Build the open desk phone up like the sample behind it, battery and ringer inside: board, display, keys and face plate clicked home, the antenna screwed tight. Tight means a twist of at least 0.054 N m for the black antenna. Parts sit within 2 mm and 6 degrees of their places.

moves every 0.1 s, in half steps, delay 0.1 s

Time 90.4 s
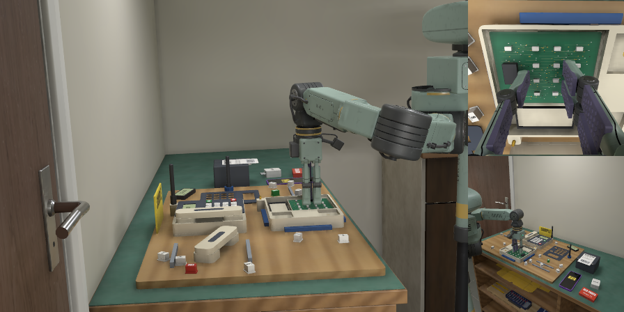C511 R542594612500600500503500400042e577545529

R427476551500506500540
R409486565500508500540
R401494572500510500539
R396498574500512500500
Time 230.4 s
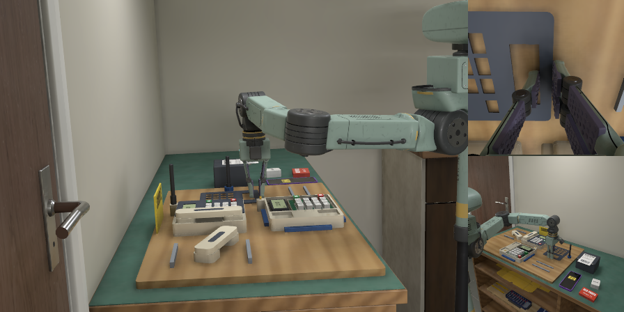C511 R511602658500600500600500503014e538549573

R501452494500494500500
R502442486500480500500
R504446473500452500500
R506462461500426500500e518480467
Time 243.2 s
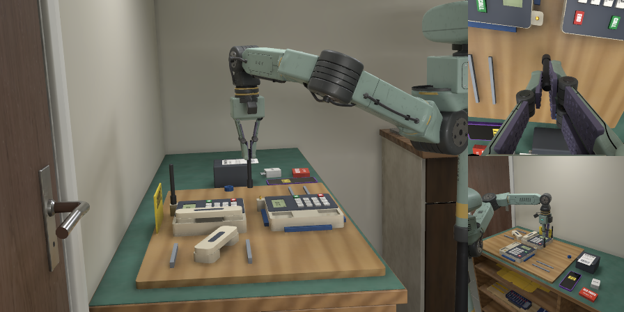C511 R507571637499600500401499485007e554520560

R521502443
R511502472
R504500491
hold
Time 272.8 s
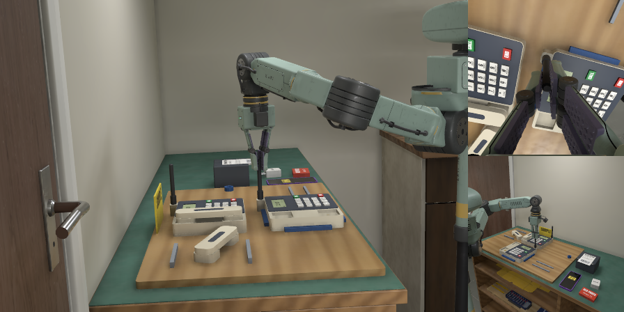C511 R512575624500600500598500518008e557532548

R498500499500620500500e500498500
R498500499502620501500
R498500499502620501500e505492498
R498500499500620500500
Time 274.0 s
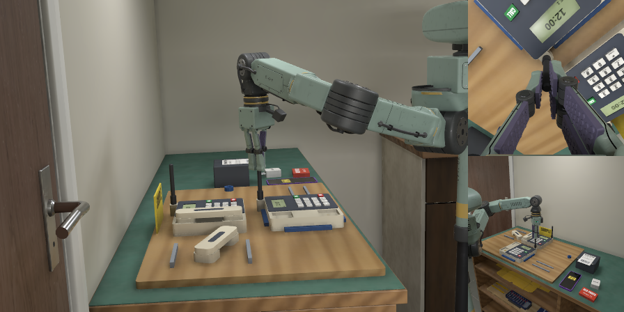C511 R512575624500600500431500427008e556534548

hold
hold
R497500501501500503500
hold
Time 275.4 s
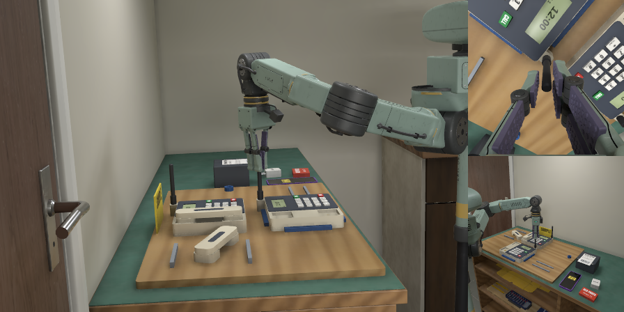C511 R512575624500600500424500435017e556535548

R497500501500460500500
R496500500500414500500
R498500499499390502500
R499500497500384500500
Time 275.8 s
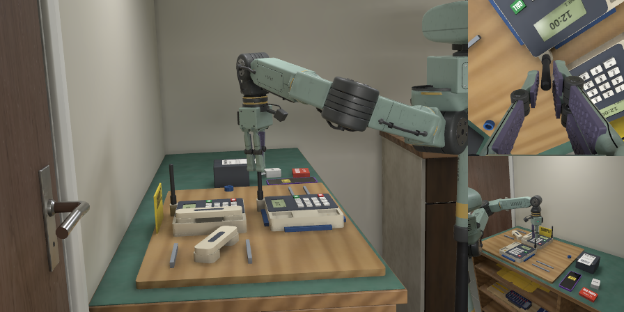C511 R512576624500600500456500410017e557533548

R499500497500382500500
R500500500500384500500
R500500500500384500500e508482502
R501498498500384500500e504492500
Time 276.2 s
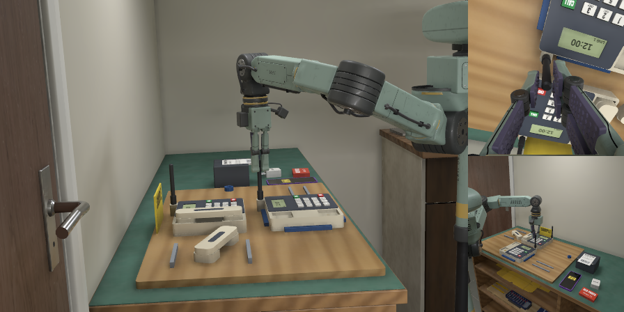C511 R512576624500600500540500408017e560525549

R501500498500384500500e499506497
R500500500500386500500
R500500500500384500500e503498499
R501500498500384500500e503496499
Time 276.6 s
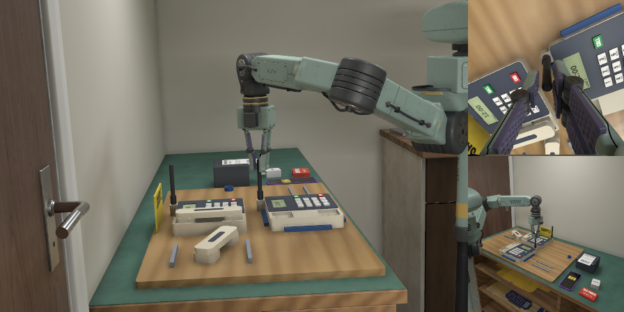C511 R512576624500600500596500471017e561524549

R503500499500384500500e499506497
R502500501500382500500e503496499
R502500501500384500500e498504499
R500500500500384500500e500500500
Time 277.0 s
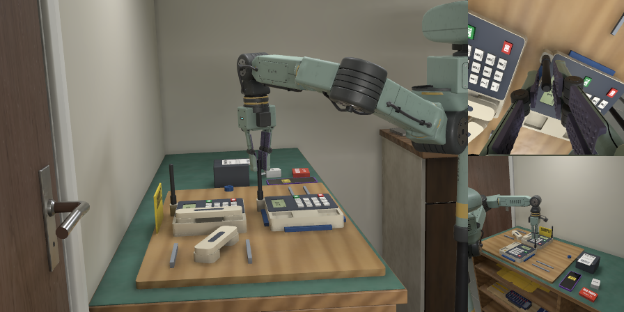C511 R512576624500600500579500561017e561524548

R500500500500384500500e498506499
R500500500500386500500e502496501
R500500500500422500500
R500500500500468500490
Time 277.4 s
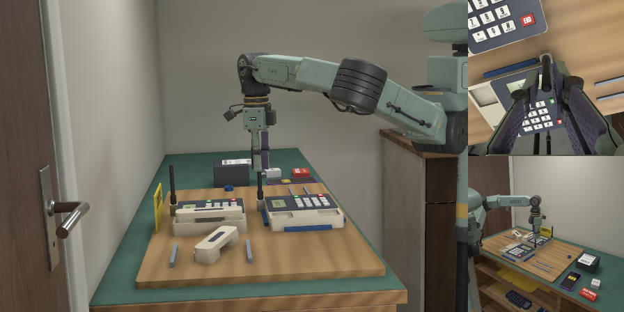C511 R512576624500600500516500599017e561523548

hold
R500500500500500500500
hold
hold
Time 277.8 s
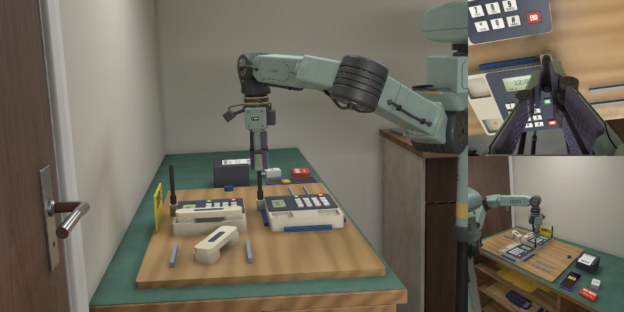C511 R512576624500600500513500599008e561522548

hold
R500500500500500500497
hold
hold
hold
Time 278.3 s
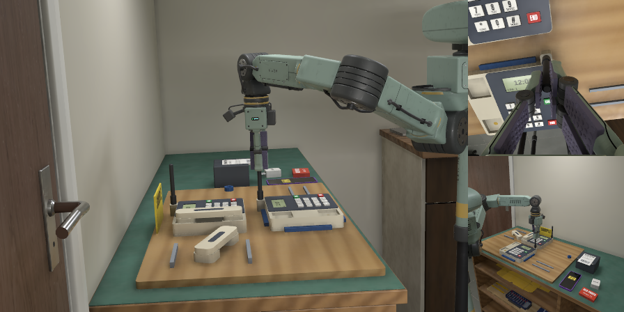C511 R512576624500600500513500599008e561522548

hold
hold
hold
hold
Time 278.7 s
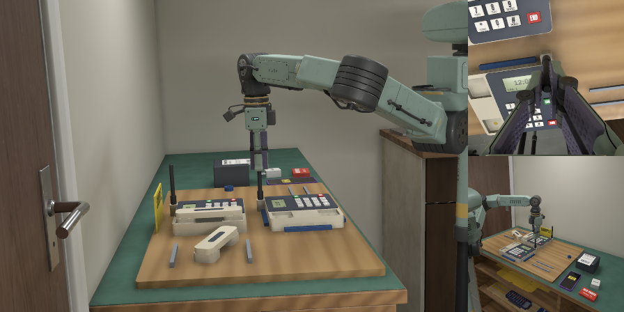C511 R512576624500600500513500599008e561522548

hold
R500502500500532500500
R500502500500566500500
R500502500500592500500
R500502500500608500500
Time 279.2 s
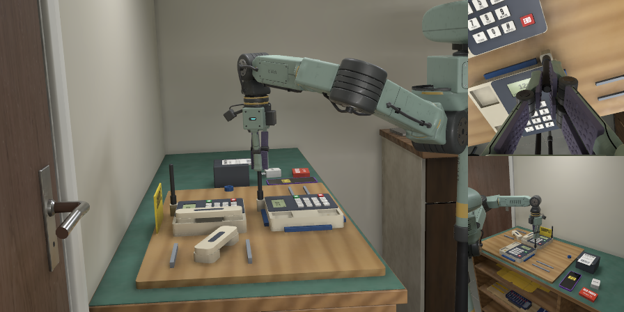C511 R512576624500600500535500594008e560525548

R500502500500620500500
R500502500500618500500
R500502500500608500500e499508497
R499502497500596500500
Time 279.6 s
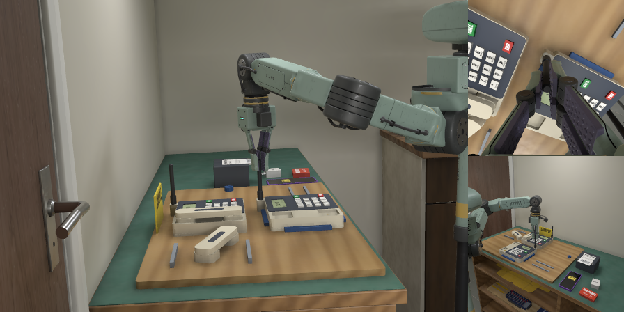C511 R512576624500600500596500528007e557532548

R499502497500576500500
R499502497500558500500
R499502497500548500500e504488502
R499502497500546500500e509478500
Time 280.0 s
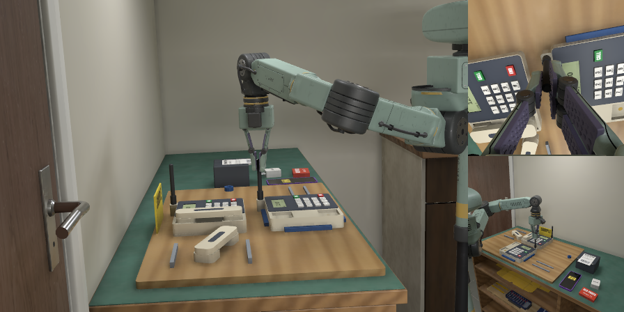C511 R512576624500600500597500475007e557533548

R499502497500544500500
R499502497500544500500
R499502497500546500500
R498502499500546500500
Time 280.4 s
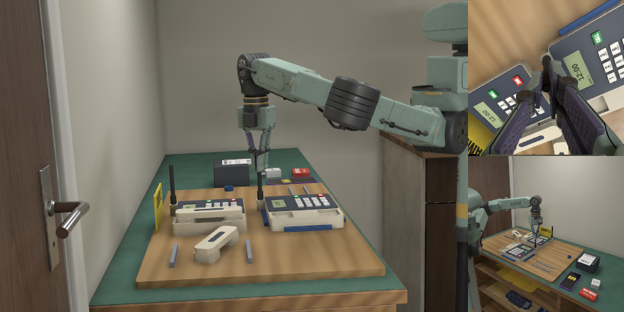C511 R512576624500600500584500445007e557533548

R498502499500546500500e504486502
R498502499500546500500
R499502497500546500500e503496499
R496502498500542500500
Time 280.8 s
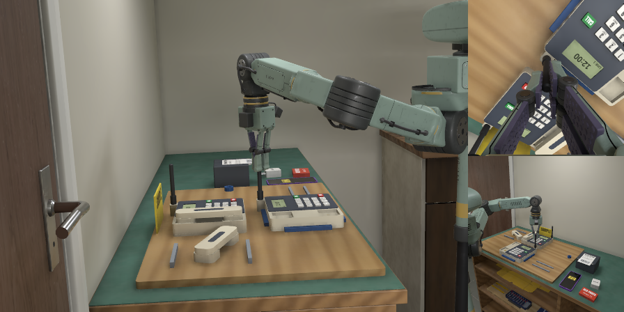C511 R512576624500600500564500423007e557532548

R498502499500532500500
R496502498500522500500
R500500500500496500500
hold
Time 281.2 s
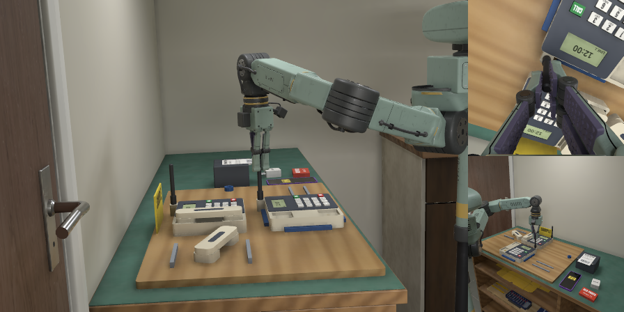C511 R512576624500600500543500409008e557534548

hold
R498500499500498500500
hold
R498500499500500500500
R498500499500508500500
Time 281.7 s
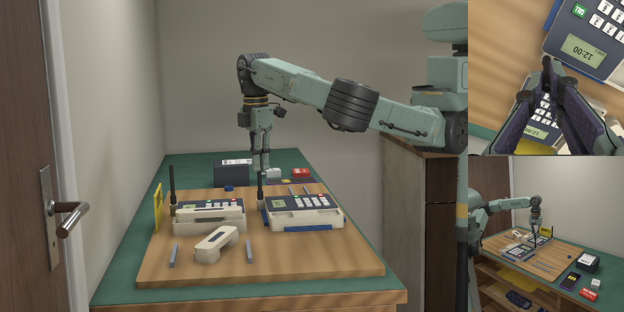C511 R512576624500600500547500412007e557533548

R498500499500518500500
R498500499500522500500
R498500499500520500500
R498500499500512500500
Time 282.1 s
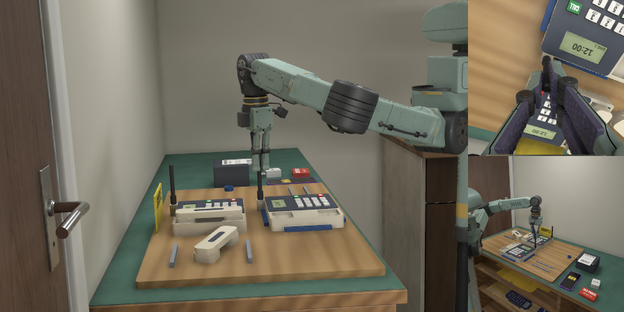C511 R512576624501600500535500406008e556534548

hold
hold
R500500500500500500500
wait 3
R500500500500500500518
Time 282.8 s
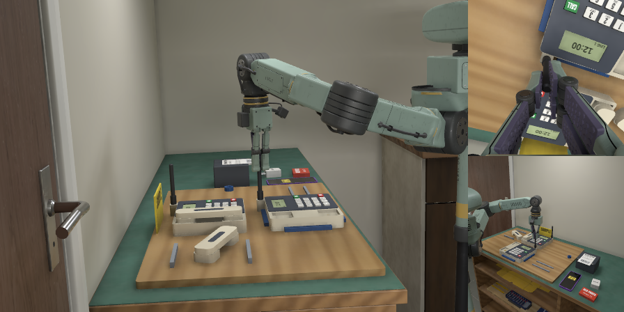C511 R512576624501600500534500406008e556534548

hold
hold
hold
hold
